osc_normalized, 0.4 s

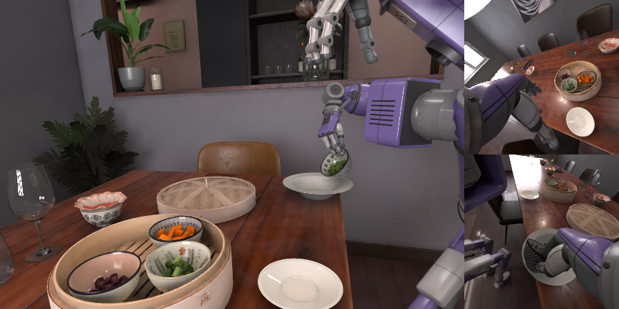R 82 -416 901, -25 32 -91, 96 21 -19, 0, tips 14 42 123, 22 55 125, 5 54 125, -10 43 55. L 485 -22 1169, 0 0 -100, -100 0 0, 96, tips 15 12 123, 21 -106 124, 4 -106 125, -13 -107 122. Camera 828 317 1126, -40 -89 -22, -91 42 -5

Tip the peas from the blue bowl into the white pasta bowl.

[-0.010, -0.005, 0.001, 0.009, 0.015, 0.012, 1.00, 0.000, 0.000, 0.000, 0.000, 0.000, 0.000, 0.000, 0.000, 0.000, 0.000, 0.000, 0.000, 0.000, 0.000, 0.000, 0.000, 0.000, 0.000, -1.00, 0.000, 0.000, 0.000, 0.000, 0.000, 0.000, 0.000, 0.000, 0.000, 0.000, 0.000, 0.000]
